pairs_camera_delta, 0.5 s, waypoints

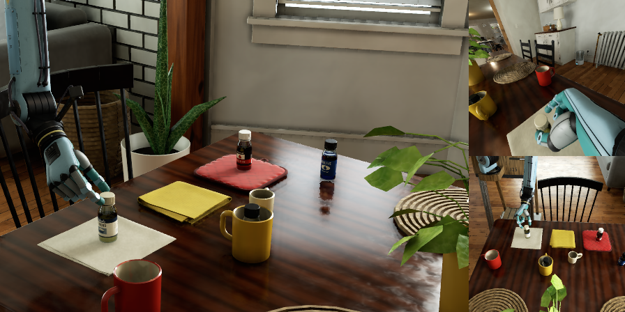R -264 74 1487, 68 68 26, -2 36 -93, 24, tips 15 20 124, 15 74 125, 6 43 73, -10 40 65, -21 39 59. Camera 734, 4 -93 -37

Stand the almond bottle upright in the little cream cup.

position x=+7 y=+7 z=+2 grip=-8 thumb thumb_x=+0 thumb_y=+4 thumb_z=+0 index index_x=+0 index_y=-7 index_z=+0 middle middle_x=+0 middle_y=-1 middle_z=+1 ring ring_x=-1 ring_y=+0 ring_z=+0 little little_x=+0 little_y=+0 little_z=+1
